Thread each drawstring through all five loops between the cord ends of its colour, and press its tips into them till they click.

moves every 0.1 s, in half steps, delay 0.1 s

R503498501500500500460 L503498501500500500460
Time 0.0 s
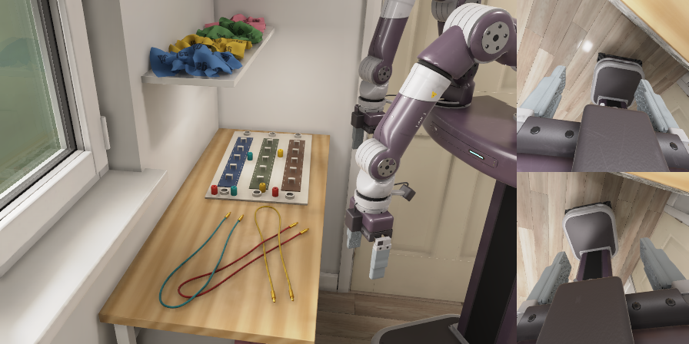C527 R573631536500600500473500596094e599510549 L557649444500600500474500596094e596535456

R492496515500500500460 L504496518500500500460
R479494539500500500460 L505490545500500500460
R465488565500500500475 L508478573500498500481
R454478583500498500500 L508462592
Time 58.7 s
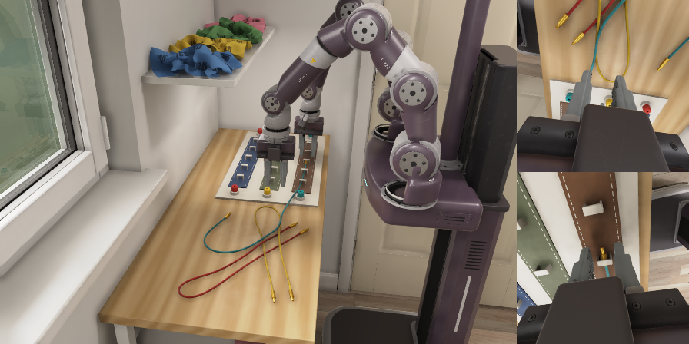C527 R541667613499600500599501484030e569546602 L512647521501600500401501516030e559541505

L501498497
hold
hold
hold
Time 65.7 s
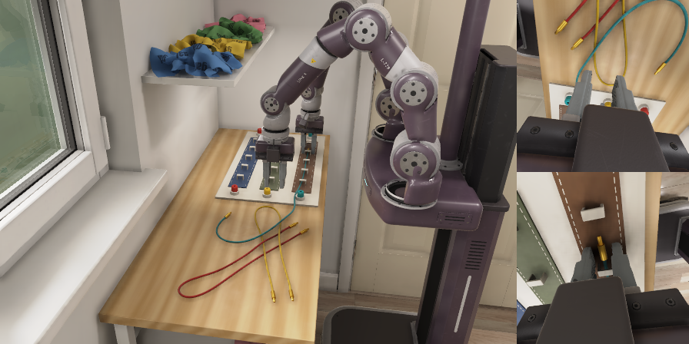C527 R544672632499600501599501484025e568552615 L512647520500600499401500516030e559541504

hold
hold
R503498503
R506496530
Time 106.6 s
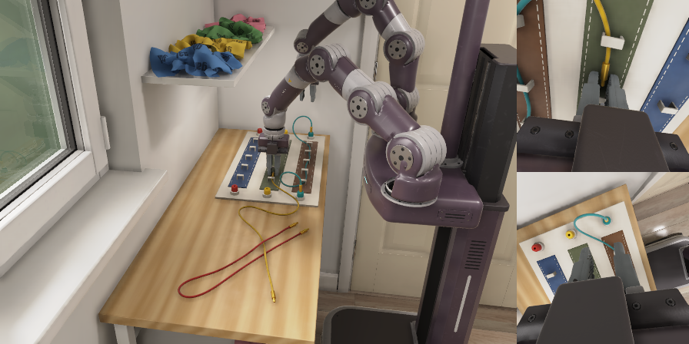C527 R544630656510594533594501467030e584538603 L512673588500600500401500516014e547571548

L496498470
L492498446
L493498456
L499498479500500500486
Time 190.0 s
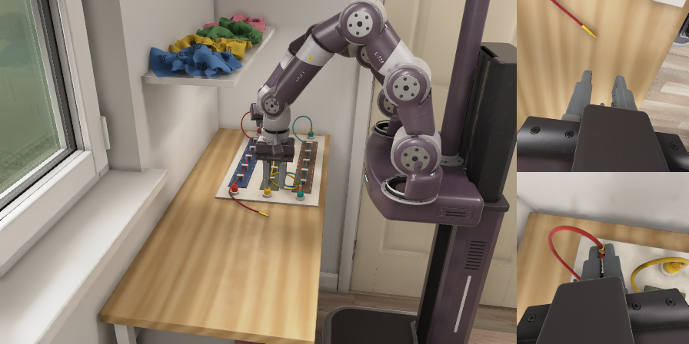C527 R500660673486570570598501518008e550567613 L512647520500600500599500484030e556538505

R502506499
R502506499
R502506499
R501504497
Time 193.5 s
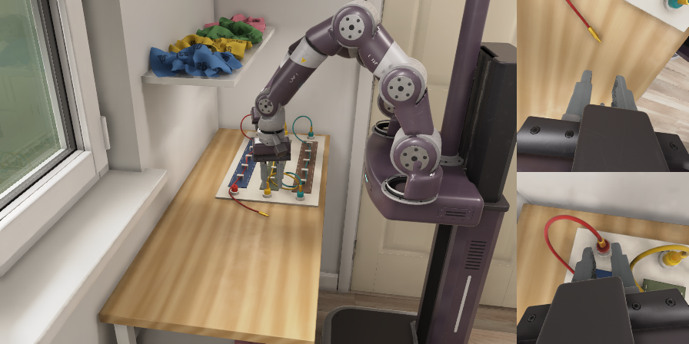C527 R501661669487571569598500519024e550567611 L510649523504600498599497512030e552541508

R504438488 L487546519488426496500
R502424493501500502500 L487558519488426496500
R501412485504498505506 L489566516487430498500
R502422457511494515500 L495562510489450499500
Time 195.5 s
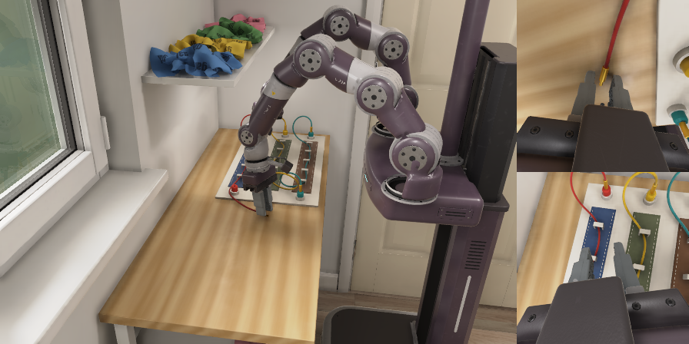C527 R503645632486571570598500519030e557553589 L506674529514598490559500581022e535560519

L502504499500500500481
hold
hold
hold
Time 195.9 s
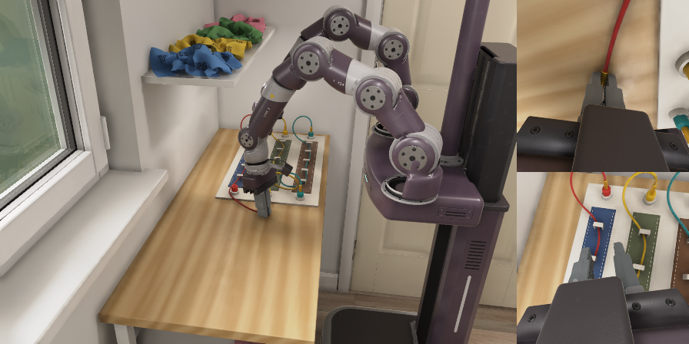C527 R504645632486571570598500519030e557553589 L506675529514598490560500580008e534562519

L501496497
L499478498
L499456498501504502500
L492446494503518509500
L480444492506532517500
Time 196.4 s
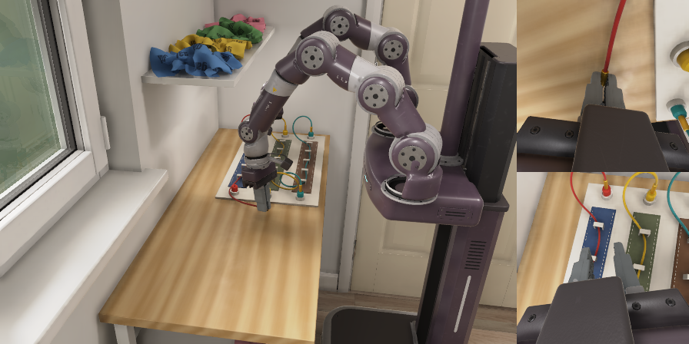C527 R503645632487571570598500519030e557553589 L505669529512599490562500578008e536558518

L473458488507550521500
L468476486504564524500
L461490486499570523500
L459496484496570518500
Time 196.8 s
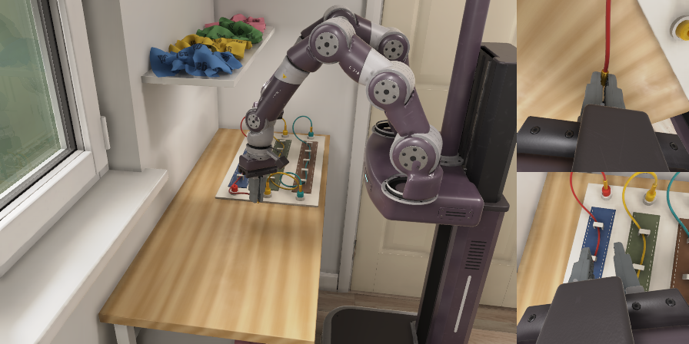C527 R504645632486571570598500519030e557553589 L498662526492599493588510547008e543550514

L456502483490570514500
L452506483486572509500
L449512481483572499500
L449520481481570494500
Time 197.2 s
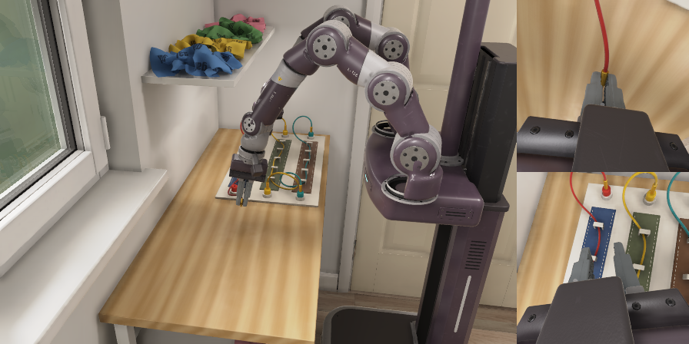C527 R504645632486571570598500519030e557553589 L488663523481598493598518493008e541551512

L449534481481570487500
L454544482479564482500
L471544489485544486500
L487536494493522492500
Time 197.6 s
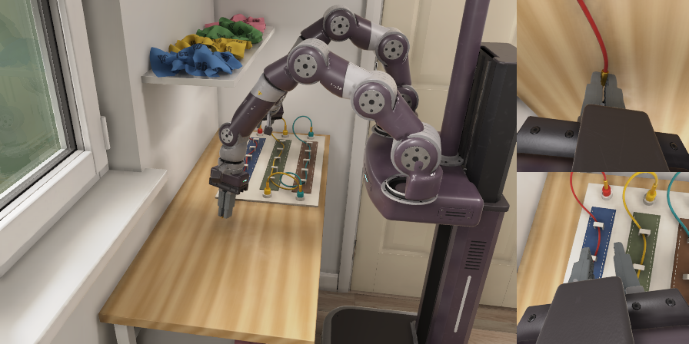C527 R503645632486571570598500519030e557553589 L477671519488598487583503445008e530561512

L497522497
L502508499500502500510
L502500499500500500506
L502500499500500500500
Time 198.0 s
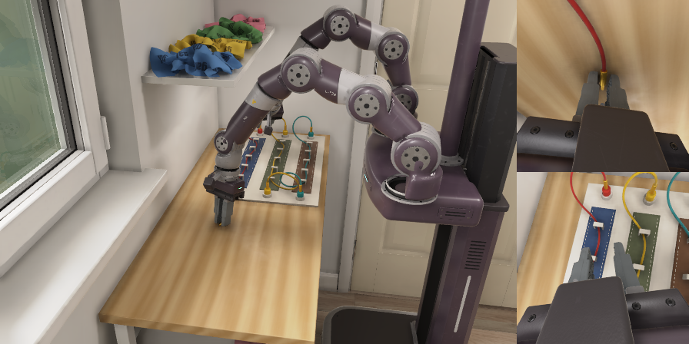C527 R504645632486571570598500519030e557553589 L476675518490599486580500440018e527567513

hold
L502498499497500503500
L504496499482500515500
L504494501467500526500
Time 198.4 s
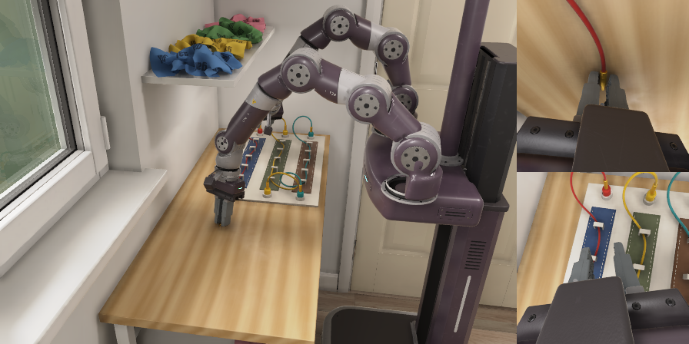C527 R503645632486570570598500519030e557553589 L476676518488598483580500440014e527567514

L503492503458500531500
L503492503457498534500
L503494503459500535500
L501494504462500532500
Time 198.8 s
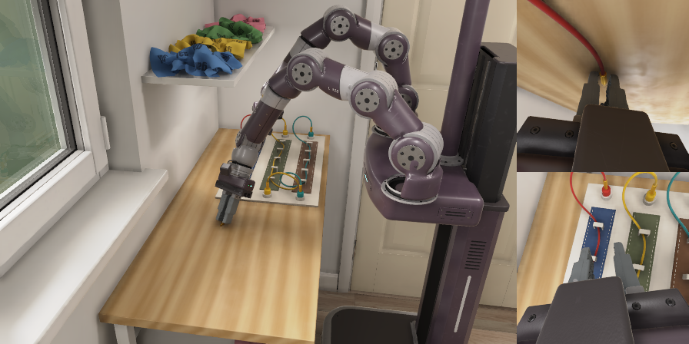C527 R504645632486571570598500519030e557553589 L477674519467583455580499440014e532569524

L503496503475500521500
L503500501
hold
L501502497
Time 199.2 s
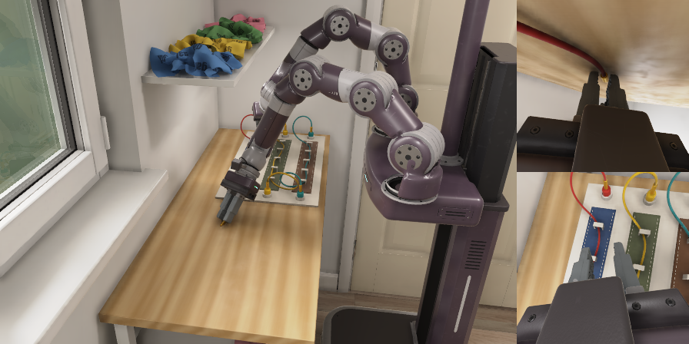C527 R504645632486571570598500519030e557553589 L477674519457571444580500440014e534575532

hold
hold
R516498497482500498500 L501500497
R532498494464500493500 L501500496500500500486
R542496492450500489500
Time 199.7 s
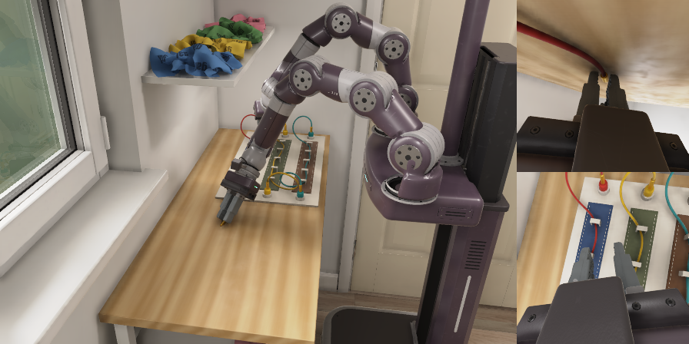C527 R506645632488577563598500519030e559552590 L477674519457571444580500440014e534575532

R545498491442500490500 L499496498
R537496492451500493500 L502478506
R530496494465500495500 L504456518504498501500
R518496496 L510446547524494502500
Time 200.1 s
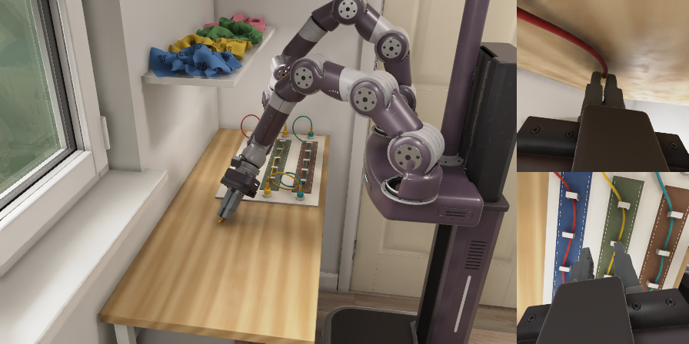C527 R514645631493595531598500519030e566543598 L477671520457571444580500440008e534574532

R506496498496502499500 L515446575544488504500
R503498497 L517454589563480504500
R501498497500500500500 L518464595575474502500
L518470591580472498500
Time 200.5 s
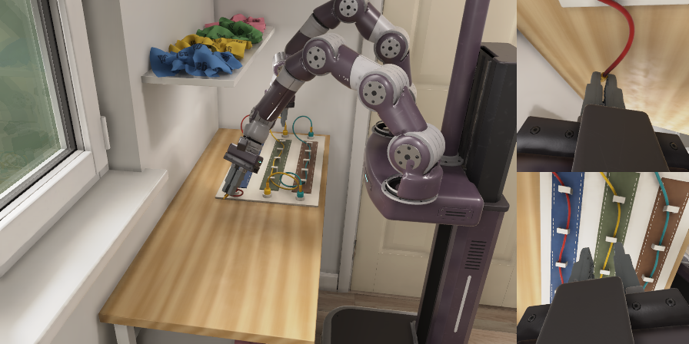C527 R516645630494596526598501519030e567542599 L479660537459585468586524454008e541561530

R502498499 L517472581578470495500
L513478557565474493500
L508486537552482491500
L506488530545484491500
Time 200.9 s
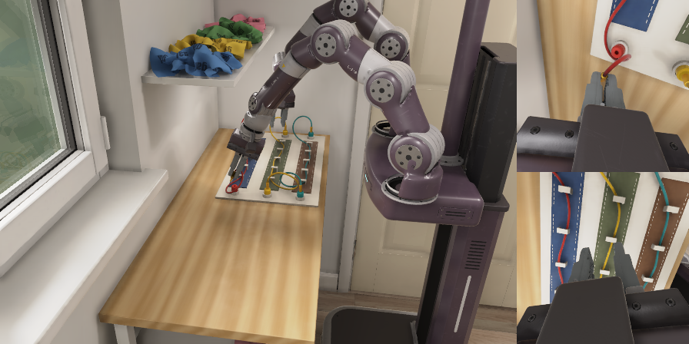C527 R516645630494596526598501519030e567542599 L482655553464593507593536489008e545553523

L506490525542484492500
L506492517539484491500
L502492512539486489500
L501492510539488489500
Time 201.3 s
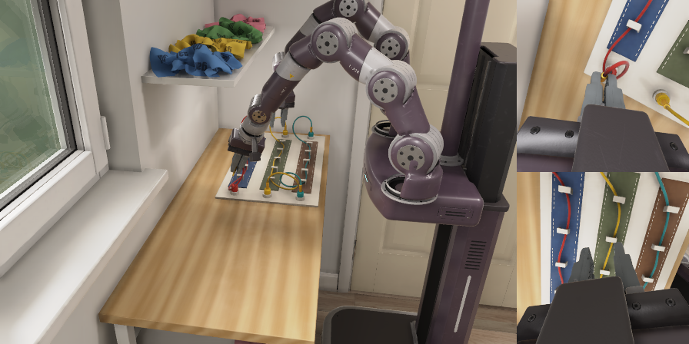C527 R516645631494596526598501519030e567542599 L483654557468590530595530511008e544551519

L503496508540486487500
L503512497554482478500
L500526487562480473500
L496532487545486483500
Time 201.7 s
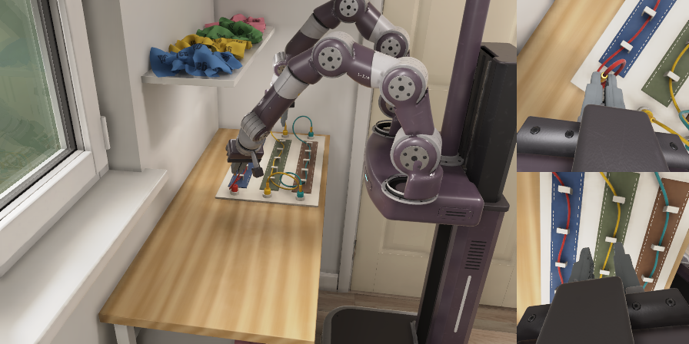C527 R516645631494596526598501519030e567542599 L484656558474578557595509530008e544557511

L498536488519494494500
L502524493
hold
hold
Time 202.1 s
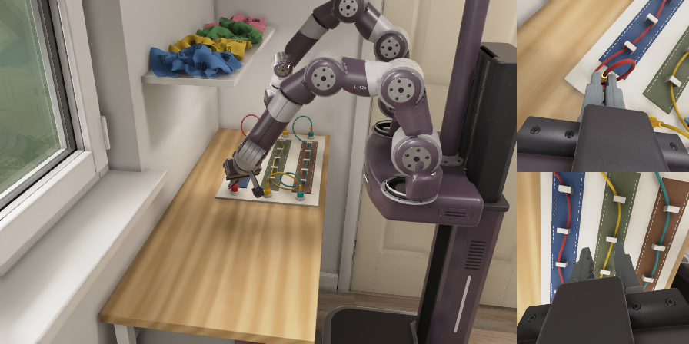C527 R516645630494596526598501519030e567542599 L483662556475571566594500535008e539566507

hold
L503504501498498501500
L503510503
L503508501
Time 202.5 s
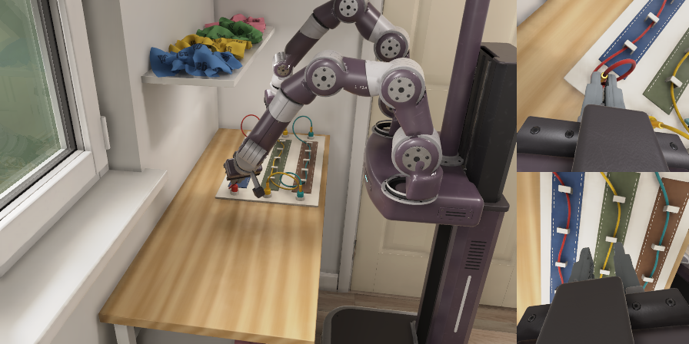C527 R516645630494596526598501519030e567542599 L483662557475571566593500536008e540567507

L504506499
L504508499
L502512499
L503510501
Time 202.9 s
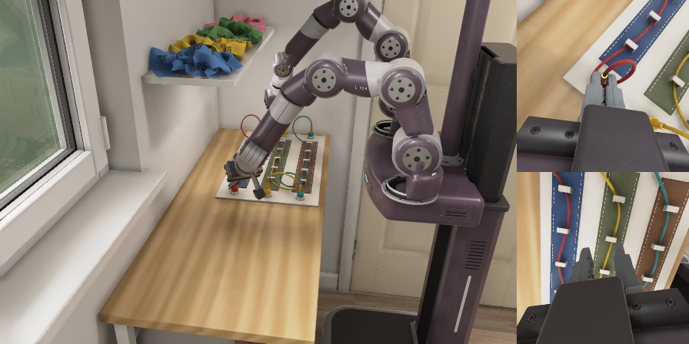C527 R516645630494596526598501519030e567542599 L483663557474571566593501536008e540568507

hold
hold
hold
L506502498
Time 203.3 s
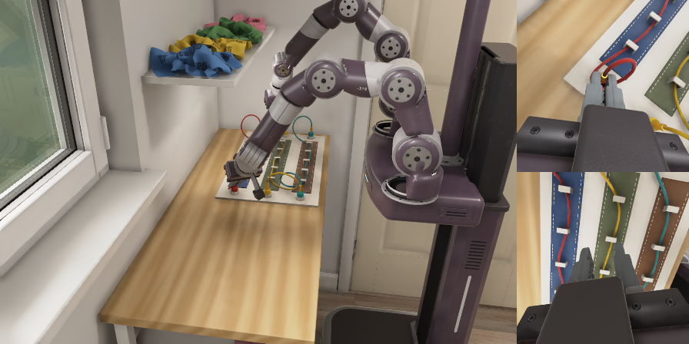C527 R516645630494596526598501519030e567543599 L483664557474570566593501536008e539568507

L506496498
L504492501
L503490501
L502492499
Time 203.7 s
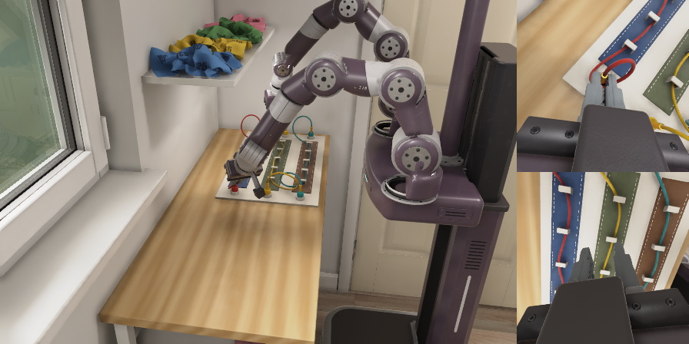C527 R516645630494596526598501519030e567543599 L483663557474571565593500536008e540567507

hold
hold
L501500497502500499500
L501502497506500498500
L501504497
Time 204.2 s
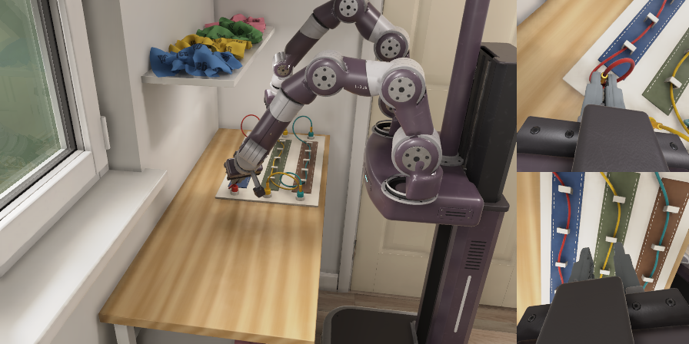C527 R516645630494596526598501519030e567542599 L483662557475571566593500536008e540567507

L502504499
L500506500
L500506500
hold
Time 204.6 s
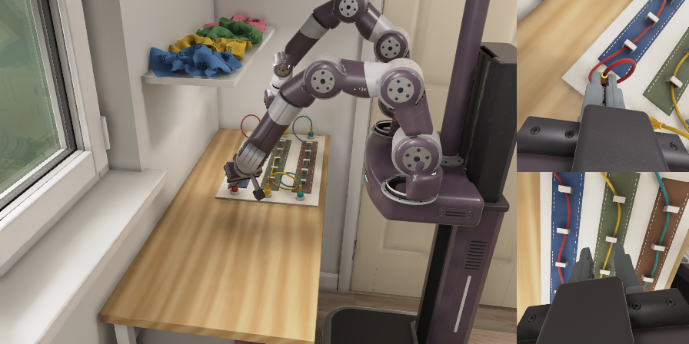C527 R516645630494596526598501519030e567542599 L483663557475570567593499536008e539568507

hold
L502498499
L502492499
L502488499
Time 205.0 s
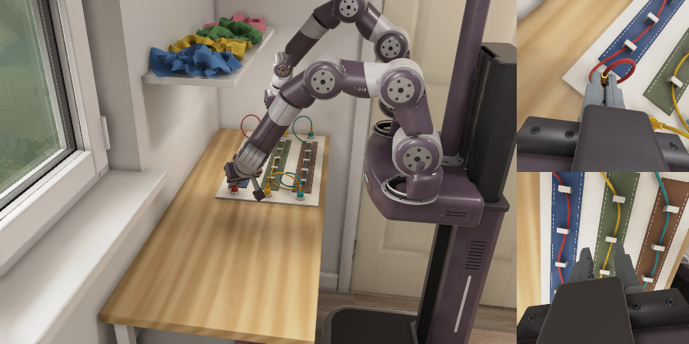C527 R516645630494596526598501519030e567543599 L483663557475570567593498536008e539568507

L502488499
L502492499
hold
hold
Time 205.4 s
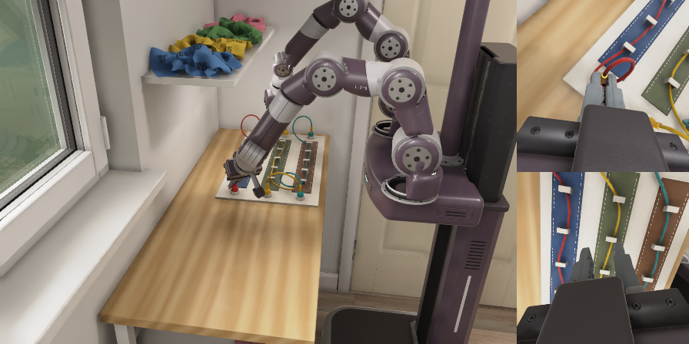C527 R516645630494596526598501519030e567542599 L483662557475570567593499536008e540567507

hold
L503504497493500498500
L505506496487500498500
L503506497
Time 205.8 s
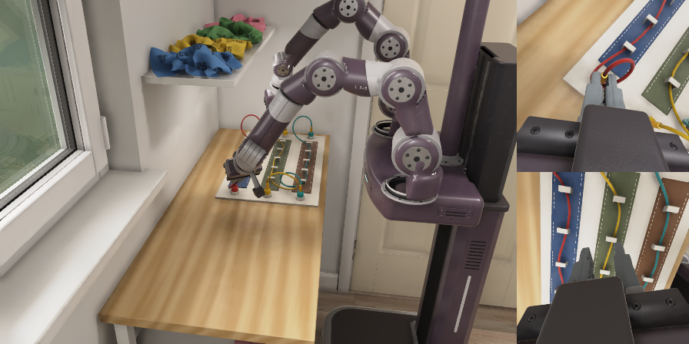C527 R516645630494596526598501519030e567542599 L483662557476571566593499536008e540567507

L501504497
L501506497498500501500
L502506499
L502508499
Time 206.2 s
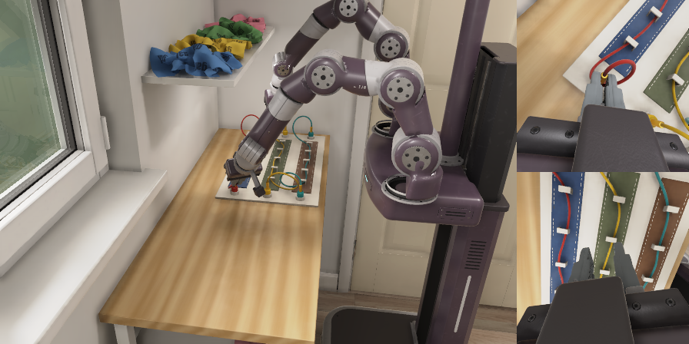C527 R516645630494596526598501519030e567542599 L484663556476574563593500536008e539566508

hold
hold
L502506499
L502500499
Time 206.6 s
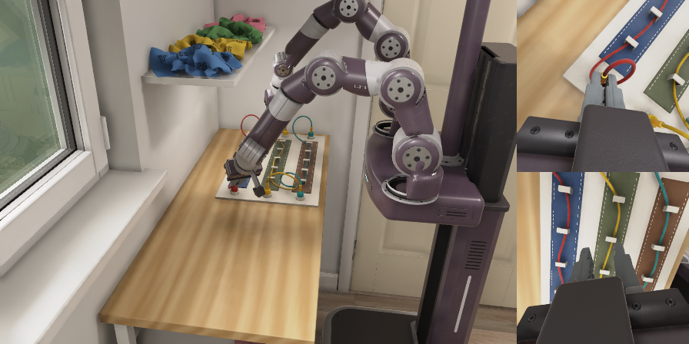C527 R516645630494596526598501519030e567543599 L484663556476574563593500536008e539567508

L502494499
L502490499
L502488499
hold
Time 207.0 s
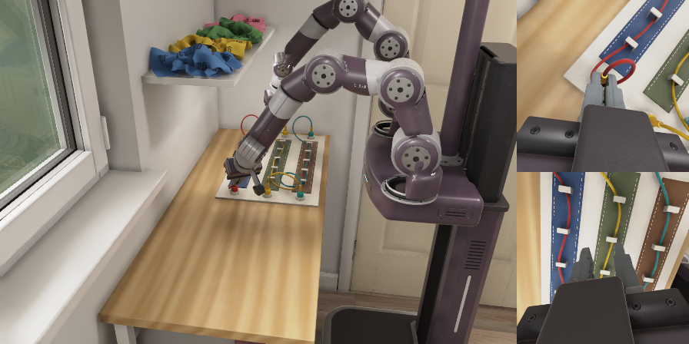C527 R515645630494596526598501519030e567543599 L483662556476574562593500536008e540566508

L502496499
hold
hold
L502502499507500502500
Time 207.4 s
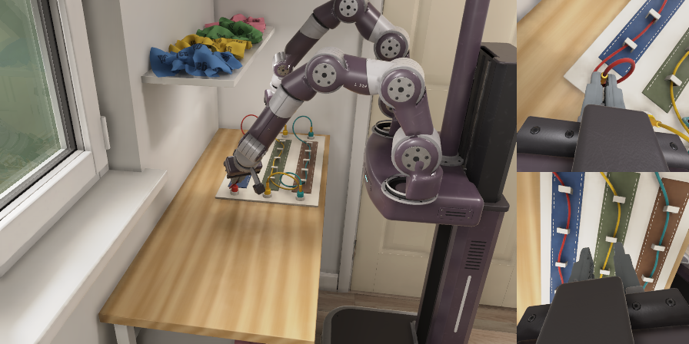C527 R516645630494596526598501519030e567542599 L483662556476574562593500536008e540565508

L500504500514500504500
L499504498
L502506499
L502506499
